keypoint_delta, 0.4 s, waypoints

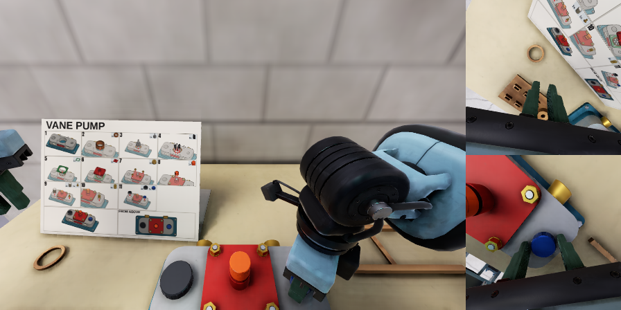R 115 317 134, 0 100 -1, 60 1 80, 45. L -386 221 205, 0 100 1, 87 0 50, 14. Base. Camera 406, 0 51 86, 100 0 0

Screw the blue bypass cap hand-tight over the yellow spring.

R500500499525501531475500469 L500500500
